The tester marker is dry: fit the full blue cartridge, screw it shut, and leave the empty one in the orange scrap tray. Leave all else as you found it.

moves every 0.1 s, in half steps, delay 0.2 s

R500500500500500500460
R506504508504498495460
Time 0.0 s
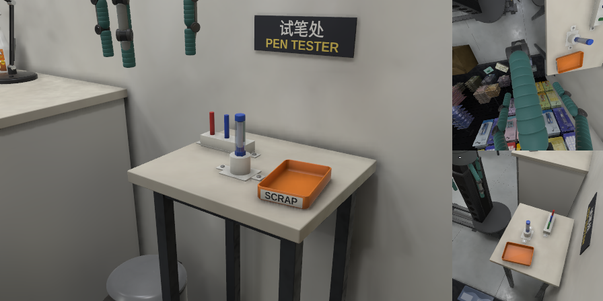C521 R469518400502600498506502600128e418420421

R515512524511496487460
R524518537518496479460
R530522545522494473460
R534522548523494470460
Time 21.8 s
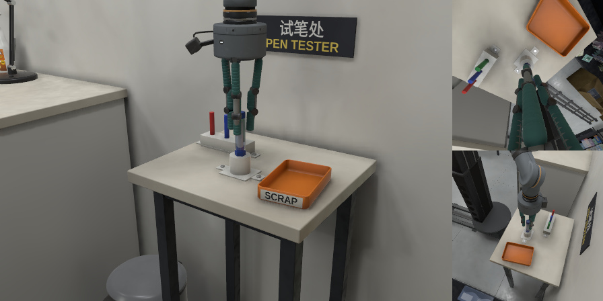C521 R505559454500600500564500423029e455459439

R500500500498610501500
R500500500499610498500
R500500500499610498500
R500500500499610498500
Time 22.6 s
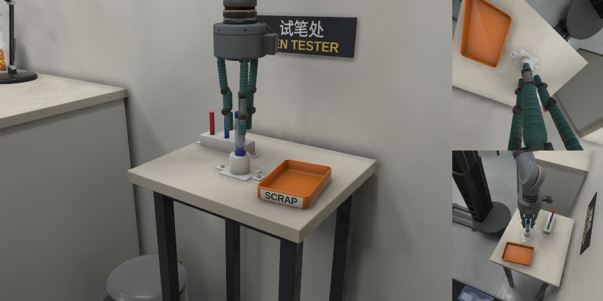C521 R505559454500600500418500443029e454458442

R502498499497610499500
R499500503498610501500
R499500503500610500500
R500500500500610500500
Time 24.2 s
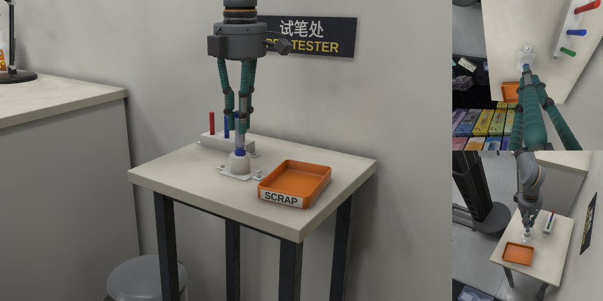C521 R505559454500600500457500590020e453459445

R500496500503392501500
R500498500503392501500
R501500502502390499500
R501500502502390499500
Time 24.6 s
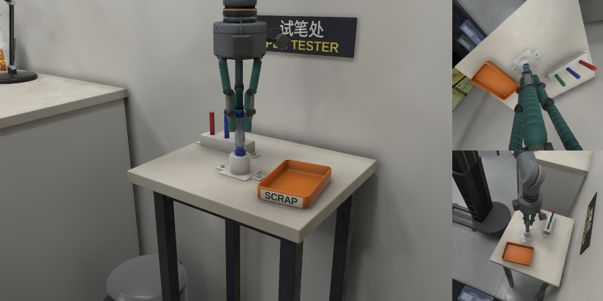C521 R505558454500600500405500530020e454458443

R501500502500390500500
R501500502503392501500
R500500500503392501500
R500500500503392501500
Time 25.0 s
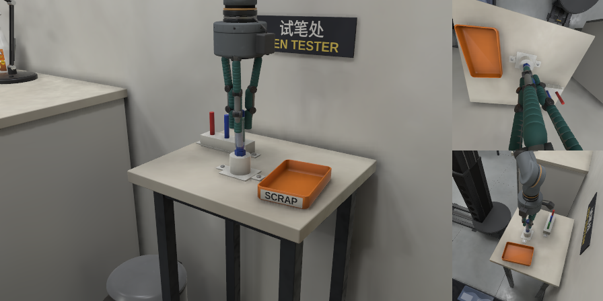C521 R505558454500600499409500459020e454458442

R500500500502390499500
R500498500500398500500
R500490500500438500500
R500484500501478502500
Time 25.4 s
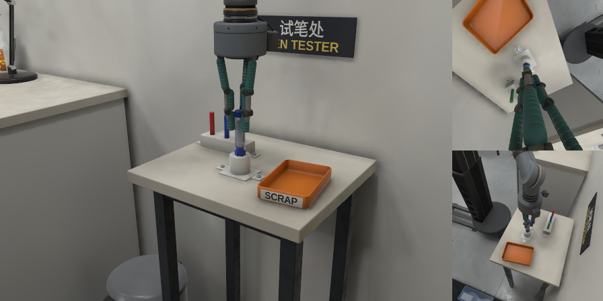C521 R505558454501600500477500403020e454458440

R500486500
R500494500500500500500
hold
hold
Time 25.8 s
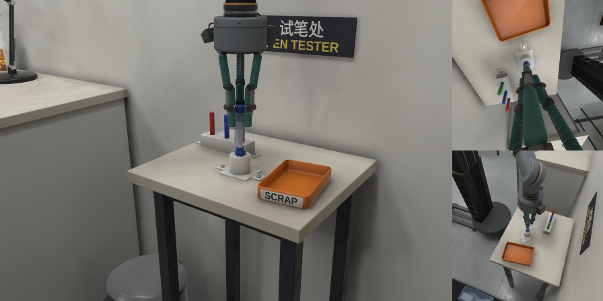C521 R505556454500600500495500400021e454457440

R500480500500508500500
R500458500500518500500
R499442498500526500500
R497436499500530500500
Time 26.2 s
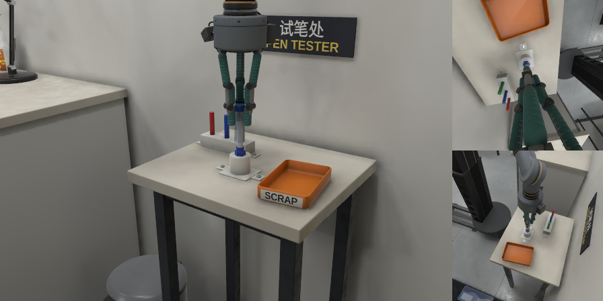C521 R505553454500600500491500400020e453454440

R480446497498532501500e479458490
R462466492498532501500
R451488487501534502500
R449508488501534502500
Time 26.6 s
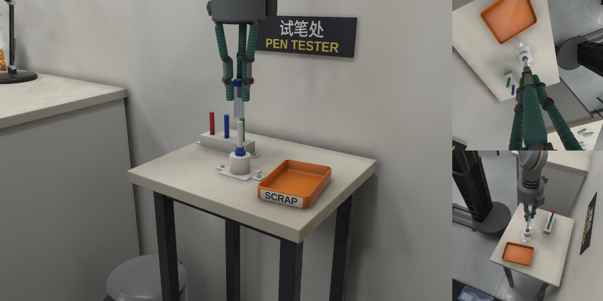C521 R504542454501600500472500404020e450447439

R450524490498534501500
R451538492498532501500
R458548493500532500500
R467558492500534500500
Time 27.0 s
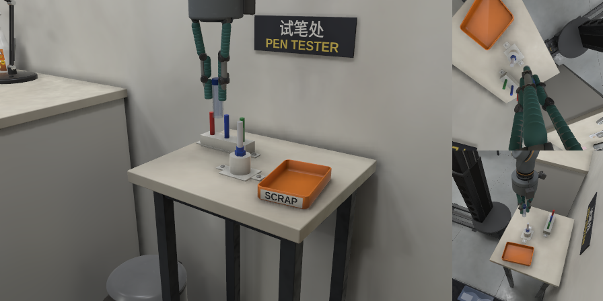C521 R493543451501600500448500414020e444438437

R481570494500534500500
R492580497500534500500
R497584499500532500500
R498580501500530500500
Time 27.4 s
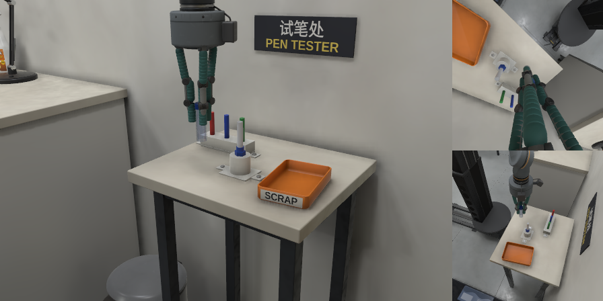C521 R486555450500600500428500430020e446440438

R500558500500520500500
R500530500
R500510500
hold
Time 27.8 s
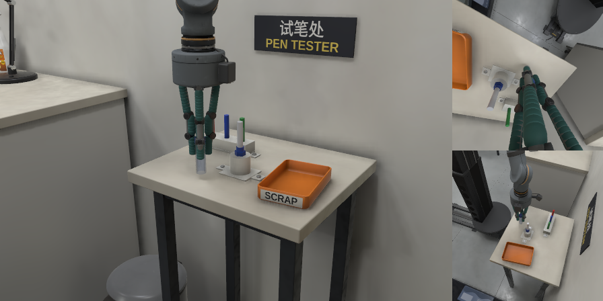C521 R485572450499600500415499447020e452451441

R500500500
hold
hold
R500502500
hold
R500500500
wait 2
